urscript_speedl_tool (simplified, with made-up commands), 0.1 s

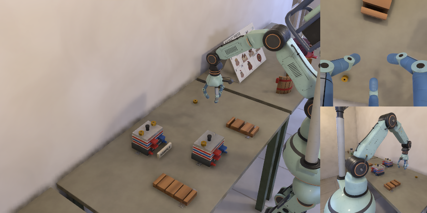R 278 1112 1681, 4 100 -3, -80 2 -60, 56, tips 0 -36 146, 31 18 146, -31 18 146. Base. Camera 1269, -1 57 82, 100 2 0

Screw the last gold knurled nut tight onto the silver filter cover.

speedl(in_tool([-0.260, -0.069, 0.113, -0.08, 0.04, -0.50]), a=5)
rq_move(154)
set_thumb([0.000, 0.000, 0.000])
set_index([0.000, 0.000, 0.000])
set_middle([0.000, 0.000, 0.000])
set_base([0.000, 0.000, 0.00])
